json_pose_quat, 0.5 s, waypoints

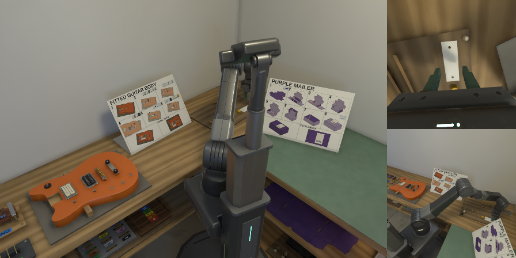R 544 -466 923, 0 0 -100, -97 -25 0, 48. Base. Camera -783 451 1869, 75 -31 -59, -40 -91 -4
{"arm": {"position": [0.544, -0.466, 0.923], "rotation": [0.001, 0.792, -0.611, -0.001], "gripper": 0.048}, "base": [0.000, 0.000, 0.000]}

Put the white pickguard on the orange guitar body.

{"arm": {"position": [0.545, -0.468, 0.880]}}
